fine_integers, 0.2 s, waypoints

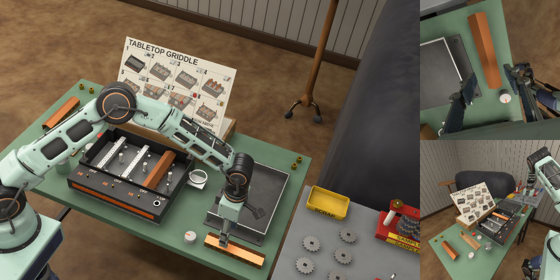R 320 -515 89, 0 0 -100, -100 4 0, 62. Base. Camera -466 -659 1241, 69 20 -70, 35 -93 8
32018,-51496,8850,21725,-22663,-73,6230,0,0,0

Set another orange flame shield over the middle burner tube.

32018,-51496,7650,21733,-22652,-76,6233,0,3,0
